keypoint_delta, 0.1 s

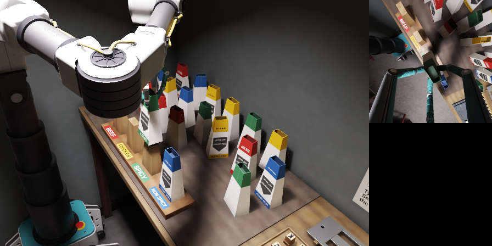R -94 500 830, 0 100 1, 89 0 -46, 33, tips 0 -22 199, 23 13 200, -19 9 198. Base. Camera 1616, 2 58 82, 100 -3 0

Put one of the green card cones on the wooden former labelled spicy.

R499506500515500493489500506t500503499i493494498m504499499 B500500500
